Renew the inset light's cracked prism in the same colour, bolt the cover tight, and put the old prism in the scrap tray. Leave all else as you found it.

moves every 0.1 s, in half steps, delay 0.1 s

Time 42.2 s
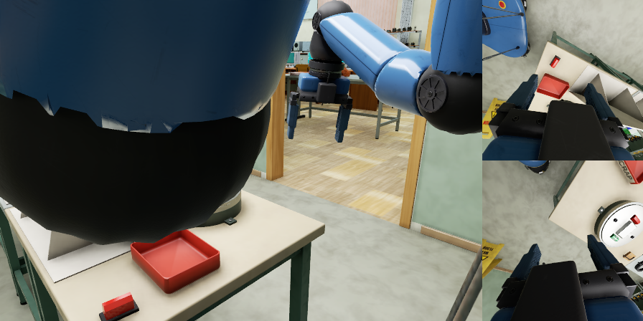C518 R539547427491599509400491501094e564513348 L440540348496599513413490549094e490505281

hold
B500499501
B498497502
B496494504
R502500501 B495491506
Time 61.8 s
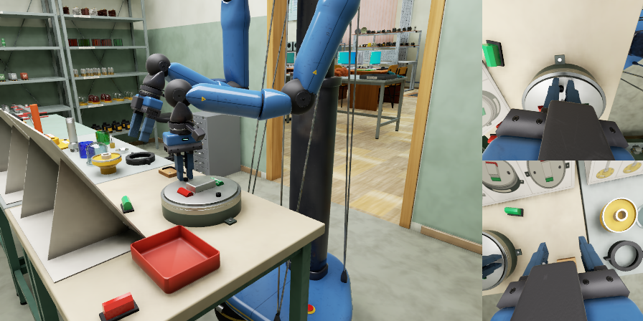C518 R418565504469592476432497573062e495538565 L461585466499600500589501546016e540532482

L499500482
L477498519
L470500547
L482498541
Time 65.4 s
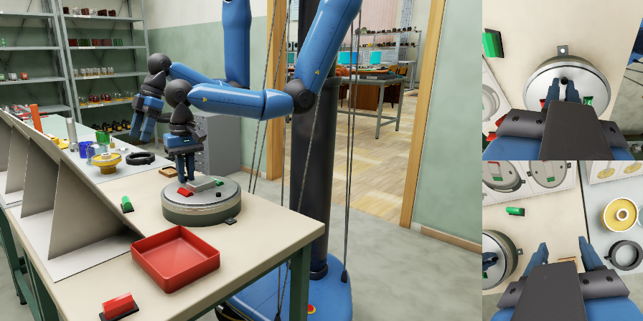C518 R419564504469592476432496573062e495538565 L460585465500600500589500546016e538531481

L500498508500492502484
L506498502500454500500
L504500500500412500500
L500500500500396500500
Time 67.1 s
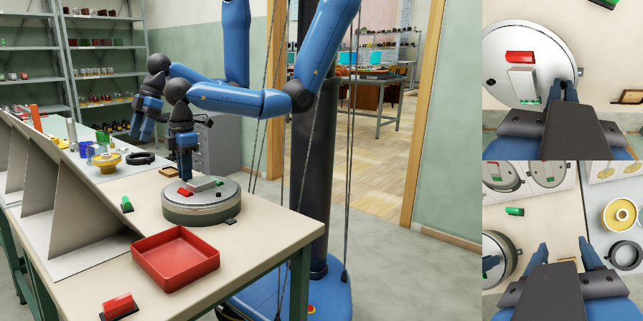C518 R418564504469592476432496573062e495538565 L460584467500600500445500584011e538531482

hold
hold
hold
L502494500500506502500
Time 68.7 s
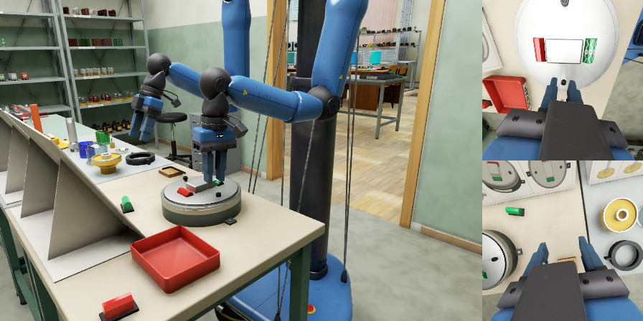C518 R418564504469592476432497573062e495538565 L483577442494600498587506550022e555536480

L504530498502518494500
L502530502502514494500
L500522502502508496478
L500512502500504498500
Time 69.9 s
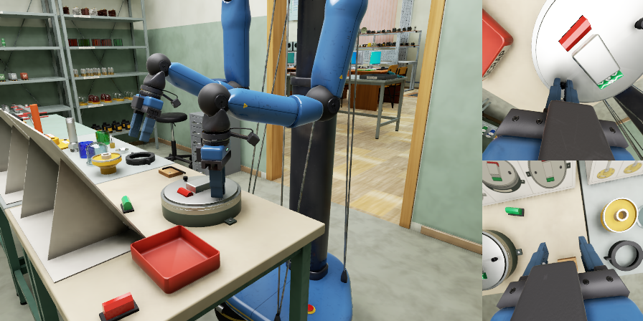C518 R418564504469592476432497573062e495538565 L484585441499600500509500600011e554536479

hold
hold
L502500502500500500500
hold
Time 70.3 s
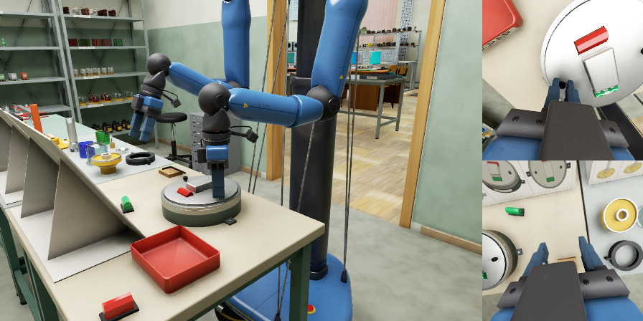C518 R418564504469592476432497573062e495538565 L484585441499600500490500599015e554536479

hold
hold
hold
L500498494
L498498490
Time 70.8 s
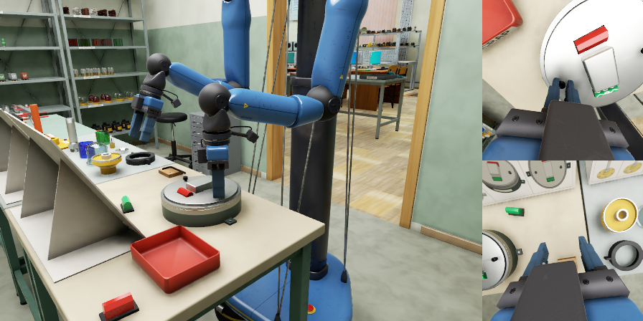C518 R418564504469592476432497573062e495538565 L484585441500600500490500599015e554536479

L484500491
L472500493500500500500
L476498501
L492498512
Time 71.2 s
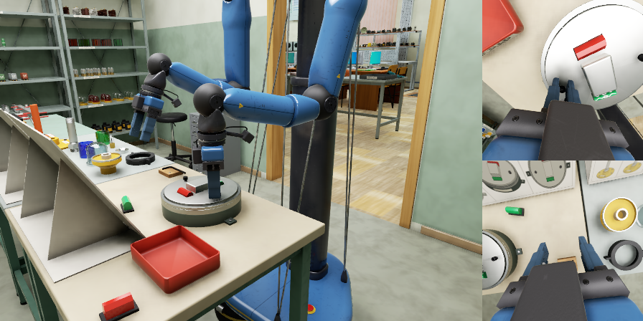C518 R419564504469592476432497573062e495538565 L481585440500600500490500599015e551535478

L527500515
L556500512
L548500502
L518500491
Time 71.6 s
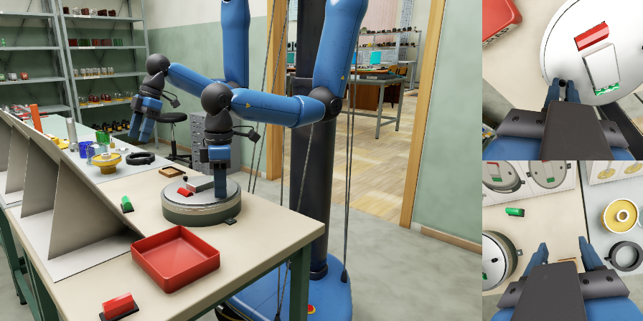C518 R418565503469592476432496573062e495538565 L487585441499600500490500599016e556536480

L475498487
L444500490
L452500498
L484500511
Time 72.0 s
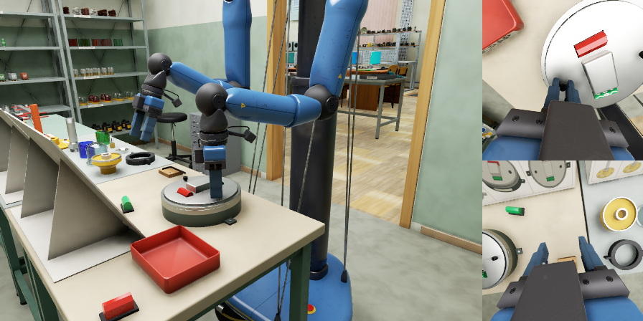C518 R419564504469592476432496573062e495538565 L482585440500600500490500599016e552535478

L527498515
R504496502 L558498512
L550500502
L518500491
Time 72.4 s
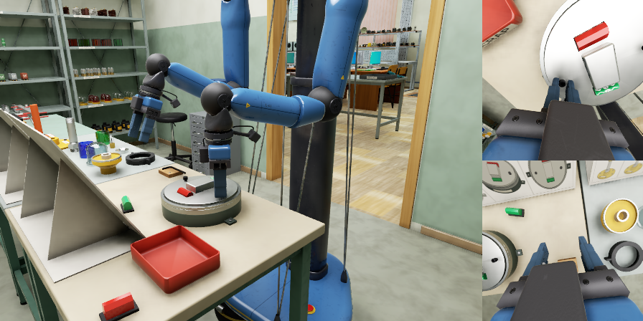C518 R418564503469592476432496573062e495538565 L487585441499600500490500599016e556536480

L473498487
L444500490
L452500498
L484500511
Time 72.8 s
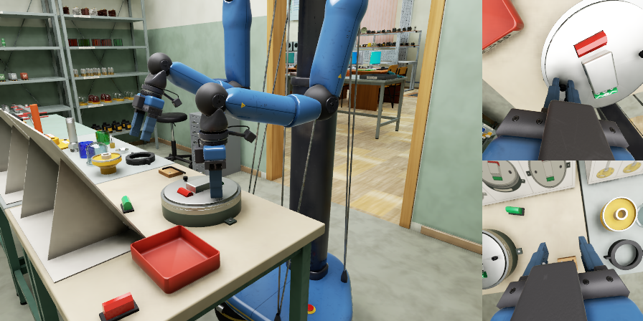C518 R419564504469592476432497573062e495538565 L482585440500600500490500599016e552535478

L527498515
L558498510
L550498502
L516498491
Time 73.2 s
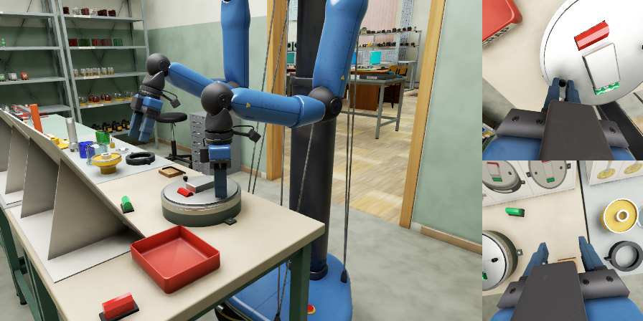C518 R418564504469592476432496573062e495538565 L487585441499600500490500599015e556536480

L473500487
L444502490
L452502498
L484500511
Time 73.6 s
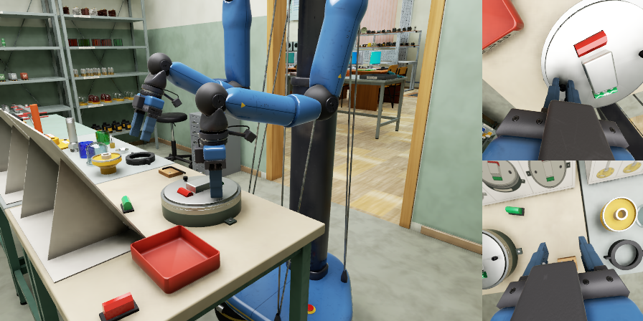C518 R418564504469592476432497573062e495538565 L481585440500600500490500599015e551535478

L527498515
L558498510
L550498504
L516498491
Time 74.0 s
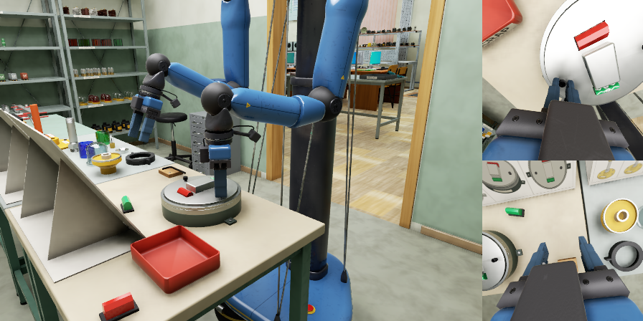C518 R418564504469592476432496573062e495538565 L487585441499600500490500599016e556536480

L473500485
L444502490
L452500500
L484500511
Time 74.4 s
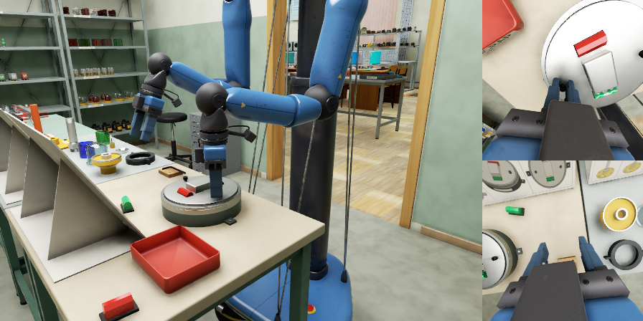C518 R418564504469592476432497573062e495538565 L481585441500600500490500599015e551535478

L527500513
L556498512
L548498502
L516498491
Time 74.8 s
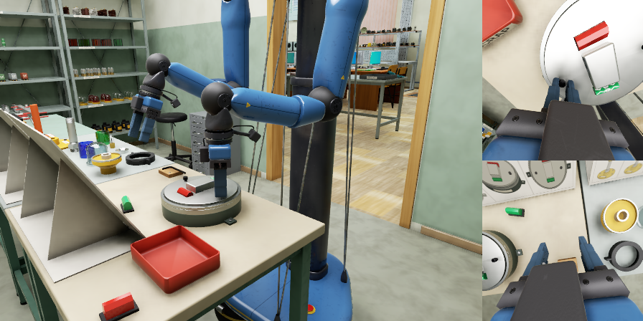C518 R419564504469592476432496573062e495538565 L488585441499600500490500599015e557536481

L473500487
L444502492
L456500500
L490500512
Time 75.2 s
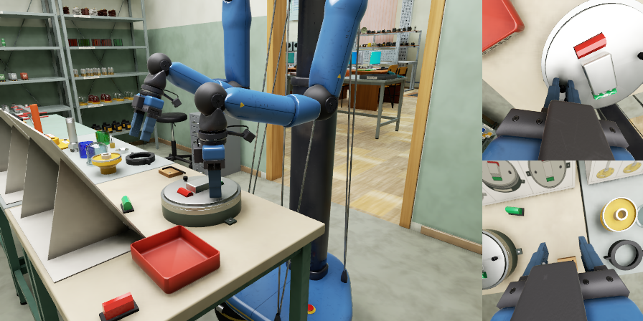C518 R418564504469592476432497573062e495538565 L480585440500600500490500599015e551535478

L529498515
L556498510
L544498502
L516498491
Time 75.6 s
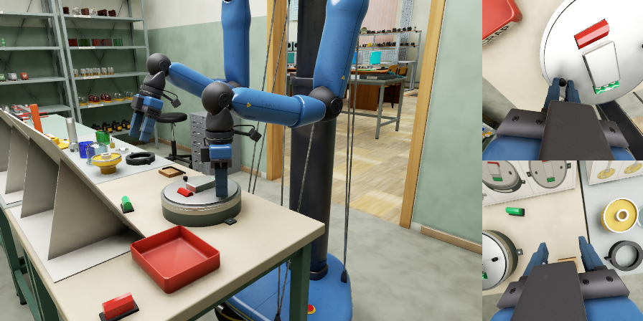C518 R419564504469592476432496573062e495538565 L488585442500600500490500599016e556536480

L486500487
L470502491
L476500497
L494500504500492500484
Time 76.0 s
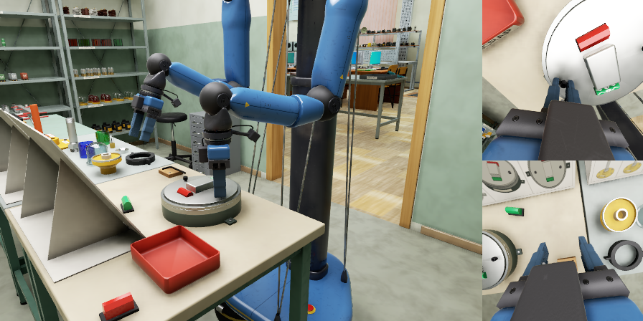C518 R418564504469592476432497573062e495538565 L484585440500600500490500599016e554536479

L502500504500454500500
L502498502500412500500
L500498502498396500500
L500500500498392500500
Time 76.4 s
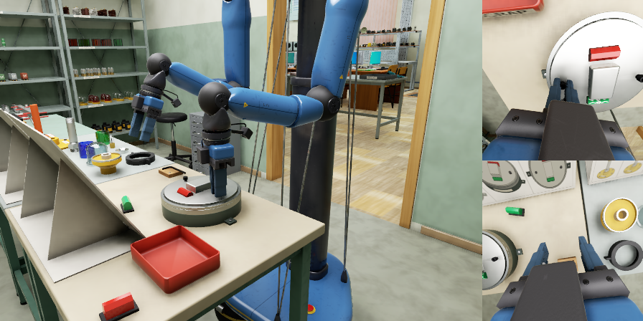C518 R419564504469592476432496573062e495538565 L484585441500600500447500585012e554536479

L500500500500392500500
L500498500500400500500
L500496500500438500500
L500494500500470500500
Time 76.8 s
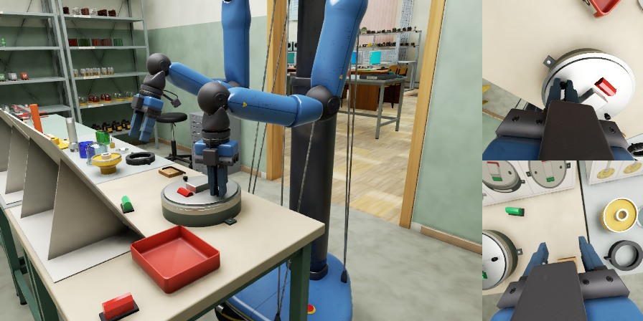C518 R418564504469592476432496573062e495538565 L484585441500600499403500526012e554536479

L500494500500450500500
L500498500500422500500
L500500500500442502500
hold
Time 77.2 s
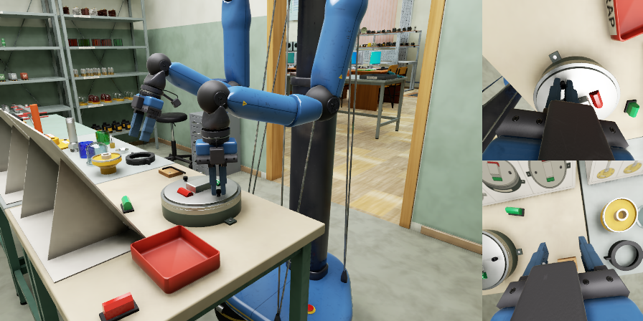C518 R418564504469592476432497573062e495538565 L484584441500600500401500484012e554535479

hold
hold
L500502500500500500514
L500506500
hold
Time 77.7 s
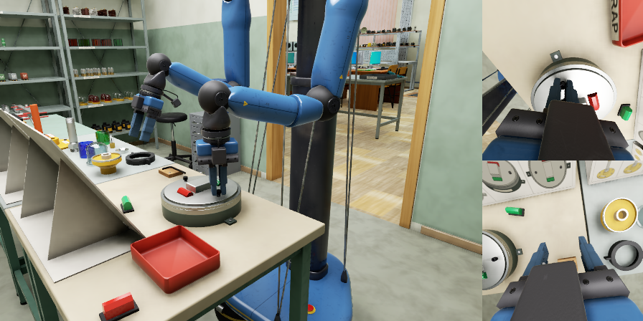C518 R419564504469592476432496573062e495538565 L484584441500600500402500480012e554536479

hold
L500498500
R504500498 L500494500500502500500
R517502487 L500472498496516502500
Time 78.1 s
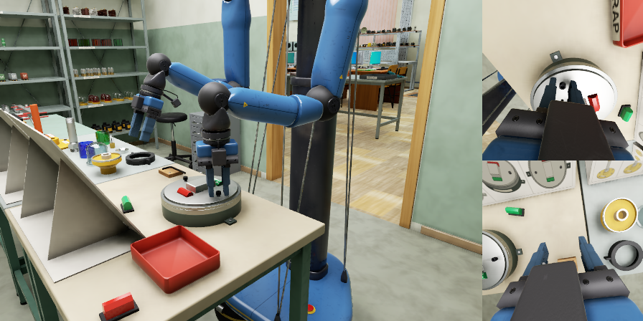C518 R418564504469592476432496573062e495538565 L484585441500600500402500480026e554536479

R535504471 L504450496490532506536
R554504456498500500500 L525440485482552509500
R566506447 L551440470476566511500
R574508441498500500500 L576456459474568509500
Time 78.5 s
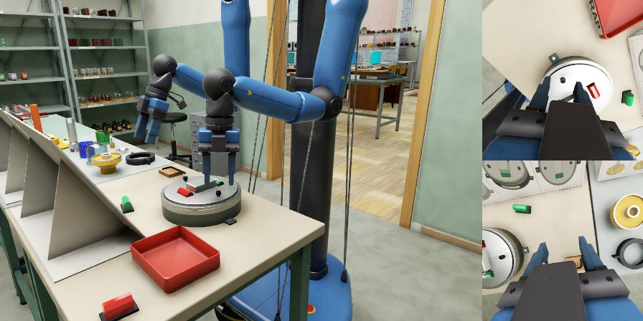C518 R426565498469592475432497573062e496537566 L486575439495600492400495505054e558536481

R577508439 L590474454474566507500
R577508437496500500500 L590482452472562503500
R575510437 L584484455472556501500
R575510439 L567488465476544499500
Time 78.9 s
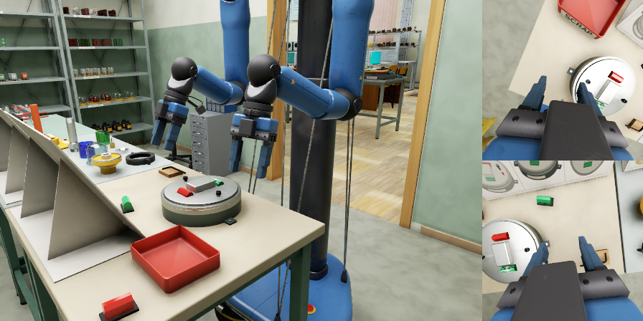C518 R442567484468591474432497573062e495537567 L504568430481596479416495553062e573538490

R575508437498498498500 L547492476482530499500
R575508437496498498500 L525496487490514500500
R575508437 L508500494496504500500
R572508441498500500500
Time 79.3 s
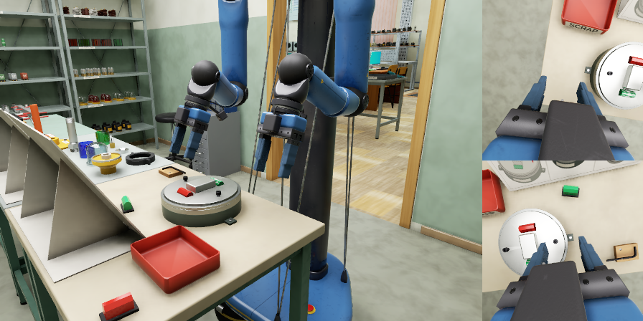C518 R459569471469591473432499573062e493538562 L515566424475592472431503572062e579537498

R564508447498500500500
R552506458
R535502471
R519502487
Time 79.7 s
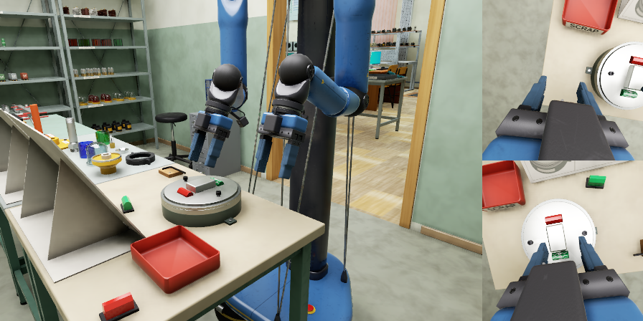C518 R473571459468591472432499573062e493537553 L515566424475592471431504573062e579537498

hold
hold
hold
hold
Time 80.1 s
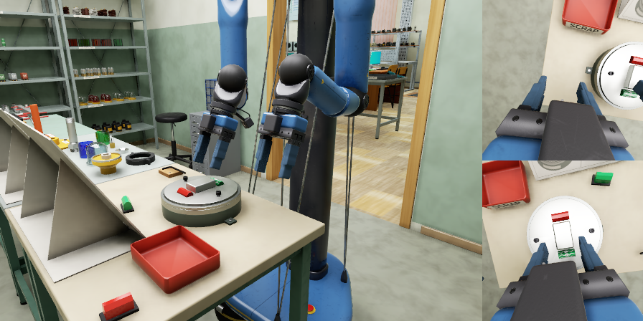C518 R475571457469591472432500573062e493537551 L515566424475592471431504573062e579537498

hold
hold
R492518494
R484538487
R485542485
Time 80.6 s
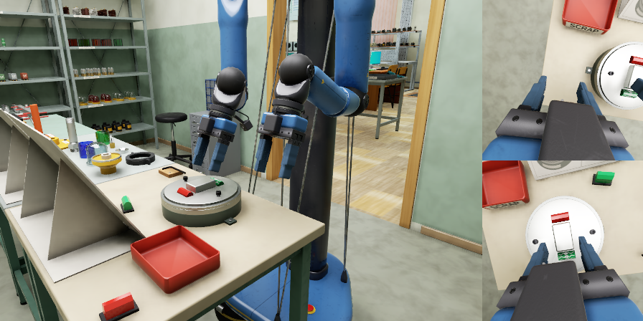C518 R474574456469591472432499573062e493537551 L515566424475592471431504573062e579537498

R488538488
R494532492498500500500
R498524496498500500473
R498514500
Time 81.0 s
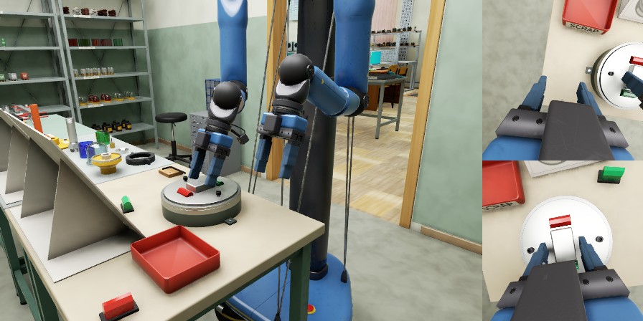C518 R472583454469591471432500573062e493537550 L515566424475592471431504573062e579537498

R498506500
R500502500
hold
hold
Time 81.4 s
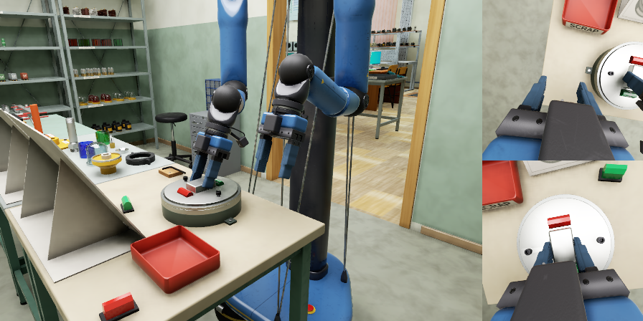C518 R472584454469590471432500573044e493537550 L515566424475592471431504573062e579537498

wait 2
R502488500
R502474500
R500454498
R496444504
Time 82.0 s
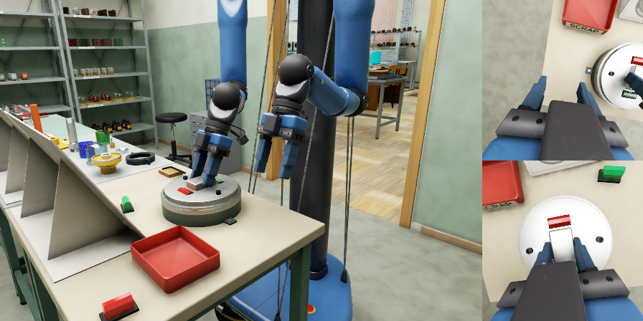C518 R472580454469591472432500573044e493537550 L515566424475592471431504573062e579537498

R481436529498502500500
R462438557498504500500 L500498506
R447454574500506502500 L487500520
R439468584500506502500 L470504539
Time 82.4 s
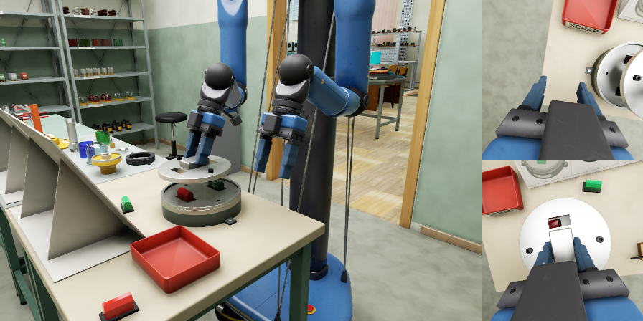C518 R466569462469591472433501574044e492537554 L515566424475592471431504573062e580537498

R436474588500506502500 L456506556500500502500
R438472588500506502500 L447506570500500504500
R439472586500506502500 L443508576500502504500
R439472586500508502500 L441510576500502504500
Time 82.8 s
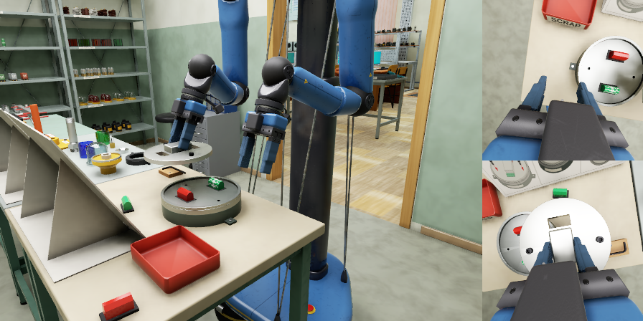C518 R452564481468591473436500577044e494538567 L504568438474592471431503573062e583536497

R438474588500508502500 L439514576500500504500
R438474588500506502500 L437518576502500504500
R439474584500506502500 L439524570502502506500
R443474578500506502500 L446530560
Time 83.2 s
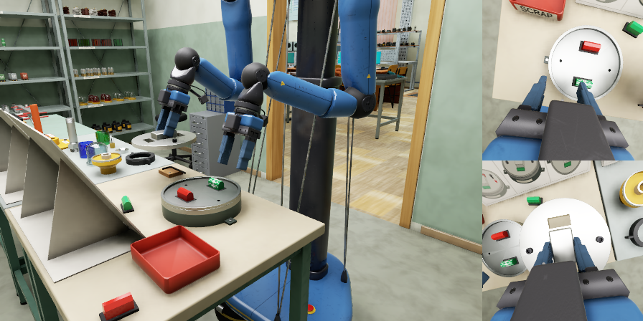C518 R438559500467591474440501580044e501537574 L491571454471591471431502573062e583537492

R455478562500506502500 L458526546
R470482543 L473518531500500502500
R485488521500502502500 L485510515
hold
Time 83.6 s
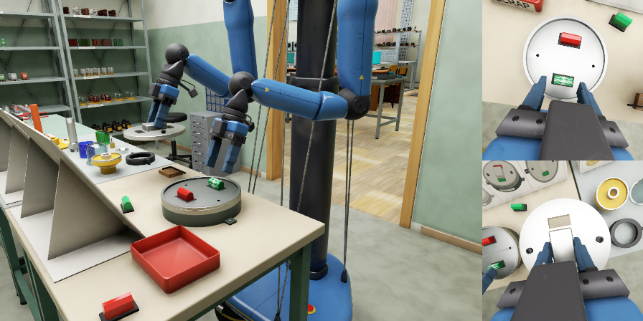C518 R429556512466591475442500582044e505536573 L482577463470591470432501573062e579537489

hold
hold
hold
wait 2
L498522498
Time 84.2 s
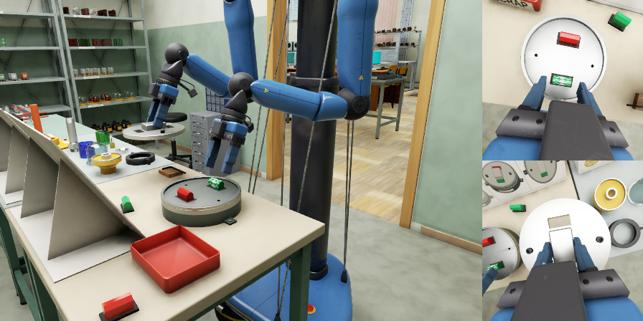C518 R429556512466591475442500582044e505536573 L482577463469591471432501573062e578537489

L494544494
L494544494
L498532498502500502472
L500518500
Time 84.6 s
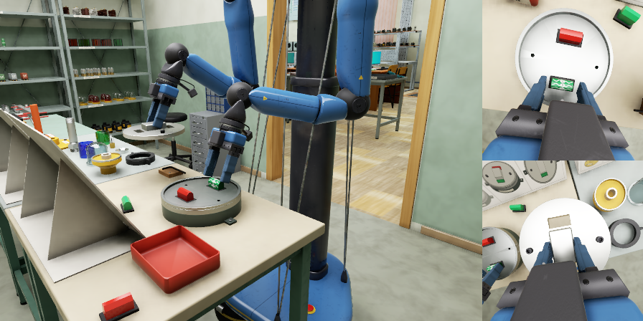C518 R429556512466591475442500582044e505536573 L481584462470591471432501573062e578537489

hold
L500500500
hold
hold
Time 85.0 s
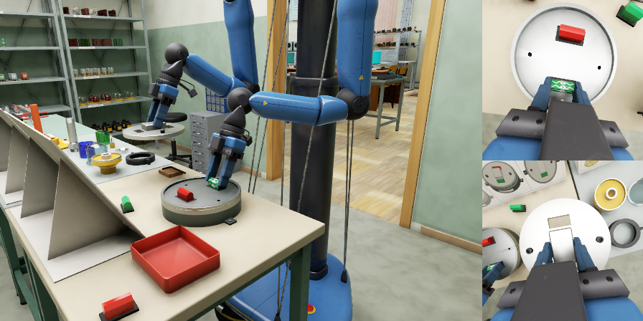C518 R429556512466591475442500582044e505536573 L481587462469591472432500573043e578537489

hold
L502500500
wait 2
L502488500
L502476500
L500460498
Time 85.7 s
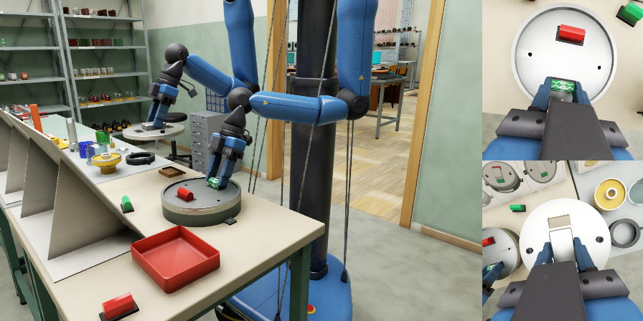C518 R429556512466591475442500582044e505536573 L481586462469591472432500573043e578537489

L500450490
L498456460
L493470428
L490482410
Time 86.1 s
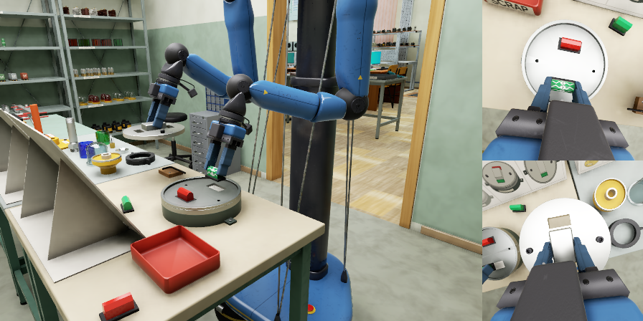C518 R429556512466591475442500582044e505536573 L480577458469591472432499573043e576537489

L490494404498500500500
L490498402
L490498402
L490500402
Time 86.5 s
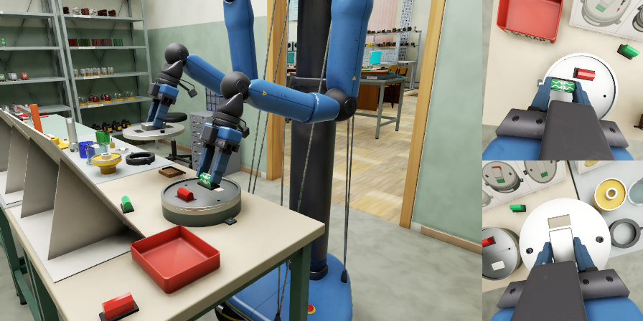C518 R429556512466591475442500582044e505536573 L478575437469591472432499573043e567538487

L488502403
L486506403
L486510405
L484516411
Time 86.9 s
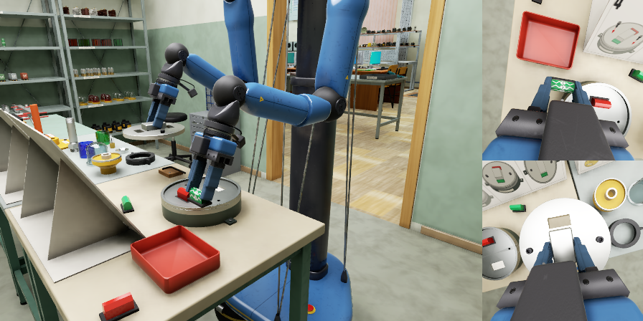C518 R429556512466591475442500582044e505536573 L474576412469591472432499573043e554535475

L481522421
L482524443
L485520465
L493512486
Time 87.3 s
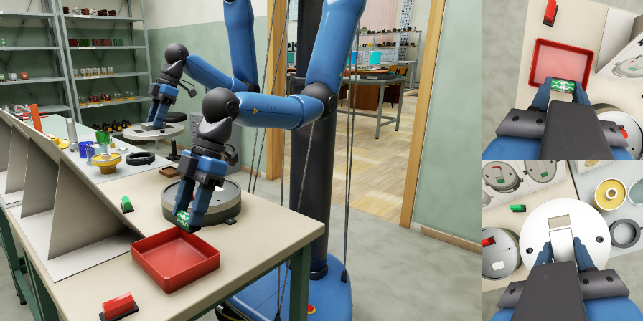C518 R429556512466591475442500582044e505536573 L471581398469591472432500573043e548532468

hold
L502498502
hold
hold
